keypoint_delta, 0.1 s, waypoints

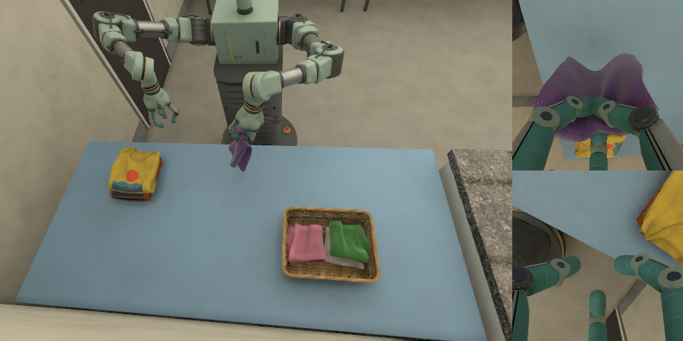R -419 827 719, -1 100 -9, -100 0 8, 38, tips 0 -27 146, 23 14 147, -23 13 147. L -96 799 592, -27 96 -8, 46 6 -88, 7, tips 0 1 145, 4 -8 147, -21 -11 144. Base. Camera 1835, -6 87 49, 100 7 0

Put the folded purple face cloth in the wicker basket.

R499500501496500499505500499t500500500i500500500m500500500 L533482445503501498498500506t500486491i483516486m512505495 B501500500
